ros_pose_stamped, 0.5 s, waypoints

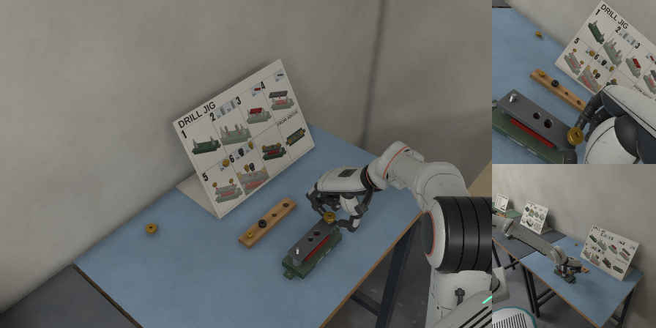R 605 -193 68, 0 0 -100, 94 33 0, 20, tips 25 38 155, 23 98 158, 9 62 103, -14 57 88, -30 56 81. Base. Camera -98 388 1082, 67 -32 -67, -47 -88 -4
pose: {position: {x: 0.6049, y: -0.1926, z: 0.0679}, orientation: {x: -0.577, y: -0.816, z: -0.001, w: 0.002}}
gripper: {position: 0.0199}
thumb: {thumb_x: 0.0246, thumb_y: 0.0385, thumb_z: 0.1548}
index: {index_x: 0.0234, index_y: 0.0979, index_z: 0.1578}
middle: {middle_x: 0.0091, middle_y: 0.0616, middle_z: 0.1030}
ring: {ring_x: -0.0138, ring_y: 0.0575, ring_z: 0.0880}
little: {little_x: -0.0303, little_y: 0.0555, little_z: 0.0808}
base: {forward: 0.0000, left: 0.0000, turn_left: 0.000}

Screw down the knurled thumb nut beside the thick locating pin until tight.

pose: {position: {x: 0.6307, y: -0.2134, z: 0.0671}, orientation: {x: -0.577, y: -0.817, z: 0.000, w: 0.002}}
gripper: {position: 0.0171}
thumb: {thumb_x: 0.0245, thumb_y: 0.0386, thumb_z: 0.1547}
index: {index_x: 0.0244, index_y: 0.0921, index_z: 0.1558}
middle: {middle_x: 0.0091, middle_y: 0.0622, middle_z: 0.1042}
ring: {ring_x: -0.0137, ring_y: 0.0575, ring_z: 0.0931}
little: {little_x: -0.0303, little_y: 0.0557, little_z: 0.0833}
